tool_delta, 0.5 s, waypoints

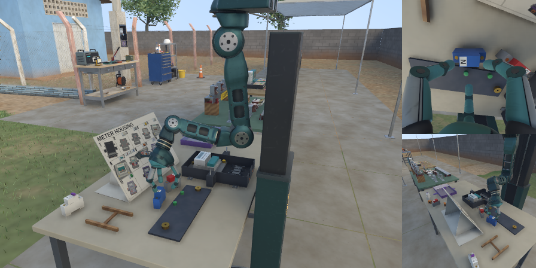R -153 557 952, 0 100 0, 64 0 77, 64, tips 0 -40 152, 35 20 152, -35 20 153. Base. Camera 646, 0 34 94, 100 0 0

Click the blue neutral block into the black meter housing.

R500500528500500500499t500500500i500500500m500501500 B500500500
